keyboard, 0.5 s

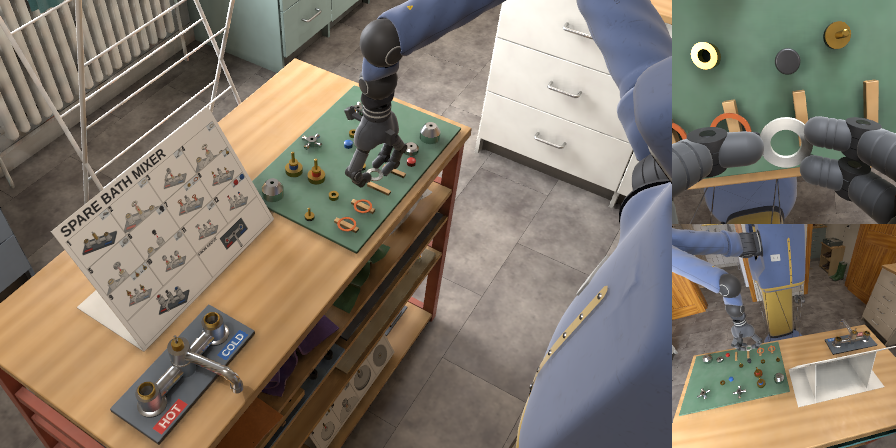R 78 1123 1164, 0 100 -1, 72 0 70, 26, tips 0 -26 158, 15 23 160, -15 23 160. Base. Camera 1192, -1 74 67, 100 1 0

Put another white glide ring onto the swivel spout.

> a77 r53 s95 x15
